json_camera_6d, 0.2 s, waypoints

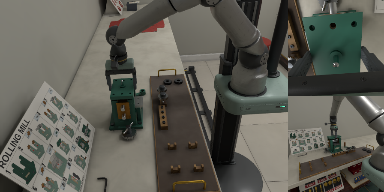R -90 -39 1035, 7 83 55, -100 6 3, 94. Base. Camera 718, -7 -83 -56
{"arm": {"position": [-0.090, -0.039, 1.035], "rotation": [0.006, 0.555, -0.832, -0.998, 0.058, 0.031], "gripper": 0.094}, "base": [0.000, 0.000, 0.000]}

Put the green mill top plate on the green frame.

{"arm": {"position": [-0.090, -0.038, 1.034], "rotation": [0.006, 0.555, -0.832, -0.998, 0.057, 0.031], "gripper": 0.083}, "base": [0.000, 0.000, 0.000]}
